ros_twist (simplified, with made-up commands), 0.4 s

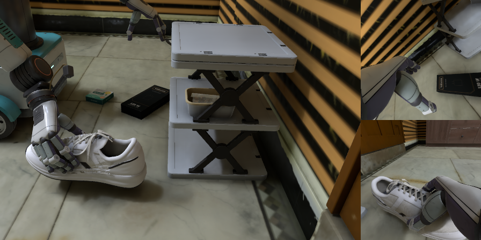R 293 -379 94, 62 -6 -78, -9 -100 0, 74, tips 15 -2 123, 22 86 123, 4 89 123, -12 90 119, -28 98 100. L 419 108 228, 0 0 -100, -100 0 0, 93, tips 15 10 122, 21 -103 119, 4 -105 123, -13 -106 119, -28 -102 98. Camera 494 -940 528, 5 86 -52, 100 -3 5

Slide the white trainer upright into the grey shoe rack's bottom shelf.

right_twist: {linear: {x: 0.089, y: 0.140, z: -0.008}, angular: {x: 0.03, y: 0.01, z: 0.18}}
right_gripper: {position: 0.060}
right_thumb: {thumb_x: 0.000, thumb_y: 0.000, thumb_z: 0.000}
right_index: {index_x: 0.000, index_y: 0.000, index_z: 0.000}
right_middle: {middle_x: 0.000, middle_y: 0.000, middle_z: 0.000}
right_ring: {ring_x: 0.000, ring_y: 0.000, ring_z: 0.000}
right_little: {little_x: 0.000, little_y: 0.000, little_z: 0.000}
left_twist: {linear: {x: 0.001, y: 0.000, z: 0.000}, angular: {x: 0.00, y: 0.00, z: 0.00}}
left_gripper: {position: 0.093}
left_thumb: {thumb_x: 0.000, thumb_y: 0.000, thumb_z: 0.000}
left_index: {index_x: 0.000, index_y: 0.000, index_z: 0.000}
left_middle: {middle_x: 0.000, middle_y: 0.000, middle_z: 0.000}
left_ring: {ring_x: 0.000, ring_y: 0.000, ring_z: 0.000}
left_little: {little_x: 0.000, little_y: 0.000, little_z: 0.000}
